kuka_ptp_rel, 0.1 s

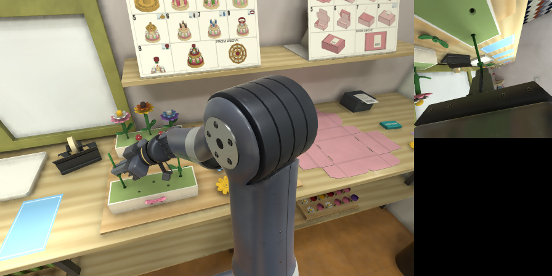R joints -19 24 101 78 47 -111, 467 305 164, 22 82 -52, -97 26 -1, 5. Torso joints 360. Base. Head -14 41. Camera 22 133 634, 73 -18 -66, -24 -97 0

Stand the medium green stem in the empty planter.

PTP_REL {A1 0.03, A2 1.01, A3 0.48, A4 1.40, A5 -0.24, A6 -2.05}
GRIP(0.0)
